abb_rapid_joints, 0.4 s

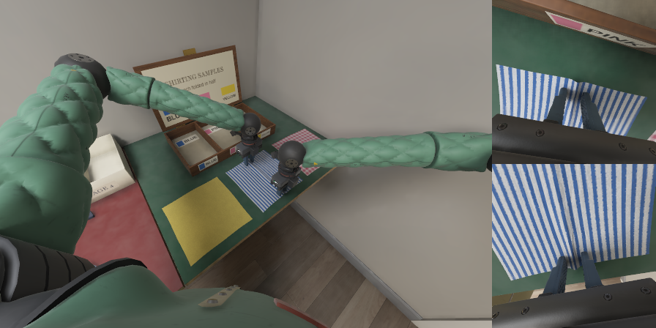R joints 84 34 -106 124 -106 77 -141, 559 -33 833, 0 0 -100, 80 -60 0, 25. L joints 94 40 -116 112 83 -67 126, 686 133 833, 0 0 -100, 80 -61 0, 24. Torso joints 680. Base. Head 13 48. Camera 139 18 1437, 65 15 -74, 23 -97 0
T_ROB_R: MoveAbsJ [83.9,34.3,-106.1,123.9,-105.7,76.9,-140.8], vmax, fine, tool0;
T_ROB_R: g_MoveTo 24.6;
T_ROB_L: MoveAbsJ [93.8,39.7,-115.7,112.1,83.3,-67.2,126.0], vmax, fine, tool0;
T_ROB_L: g_MoveTo 24.4;
Set_torso [679.8];
Set_base [0.0,0.0,0.0];
Set_head [13.3,47.6];

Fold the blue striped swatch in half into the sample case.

T_ROB_R: MoveAbsJ [83.6,34.2,-106.1,123.6,-105.8,76.4,-140.9], vmax, fine, tool0;
T_ROB_R: g_MoveTo 8.0;
T_ROB_L: MoveAbsJ [93.6,39.8,-115.7,111.8,83.3,-67.0,125.5], vmax, fine, tool0;
T_ROB_L: g_MoveTo 7.1;
Set_torso [679.0];
